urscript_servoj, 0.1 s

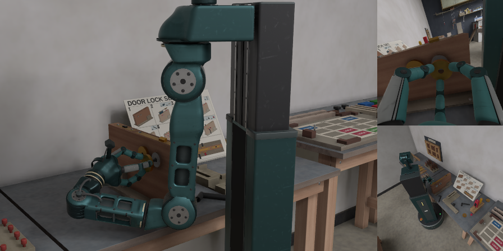R joints 14 -4 104 -121 -102 -161, 162 -213 152, -90 -43 -1, -30 64 -71, 37, tips 0 -23 151, 25 15 152, -24 14 152. Torso joints 539. Base. Camera 324 1139 592, -21 -95 -23, -98 22 0
servoj([0.2474, -0.0647, 1.8158, -2.1049, -1.7856, -2.8032])
rq_move(192)
set_thumb([0.000, -0.023, 0.151])
set_index([0.025, 0.015, 0.152])
set_middle([-0.024, 0.014, 0.152])
set_torso([0.539])
set_base([0.000, 0.000, 0.0000])

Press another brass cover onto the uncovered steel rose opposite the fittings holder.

servoj([0.2578, -0.0686, 1.8159, -2.1062, -1.7814, -2.8008])
rq_move(217)
set_thumb([0.000, -0.018, 0.149])
set_index([0.014, 0.009, 0.148])
set_middle([-0.014, 0.008, 0.148])
set_base([0.000, 0.000, -0.0001])
